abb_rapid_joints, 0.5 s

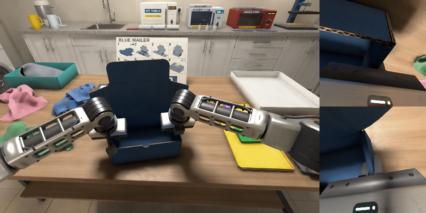R joints 69 20 -81 82 52 -76 -125, 555 -53 835, 39 6 -92, 15 -99 0, 9. L joints 52 35 -60 100 41 -89 -120, 514 168 833, 37 5 -93, -13 99 0, 9. Torso joints 383. Base. Camera 125 -1 1271, 81 0 -59, 0 -100 0
T_ROB_R: MoveAbsJ [68.9,20.1,-80.5,82.3,51.6,-75.6,-125.2], vmax, fine, tool0;
T_ROB_R: g_MoveTo 9.1;
T_ROB_L: MoveAbsJ [51.7,34.9,-60.2,99.5,40.9,-88.8,-119.8], vmax, fine, tool0;
T_ROB_L: g_MoveTo 9.2;
Set_torso [382.6];
Set_base [0.0,0.0,0.0];

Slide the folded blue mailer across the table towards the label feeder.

T_ROB_R: MoveAbsJ [68.9,20.1,-80.6,82.6,51.3,-75.7,-124.8], vmax, fine, tool0;
T_ROB_R: g_MoveTo 1.6;
T_ROB_L: MoveAbsJ [51.7,35.1,-60.1,99.9,41.2,-88.9,-120.2], vmax, fine, tool0;
T_ROB_L: g_MoveTo 0.0;
Set_base [110.3,7.7,8.4];
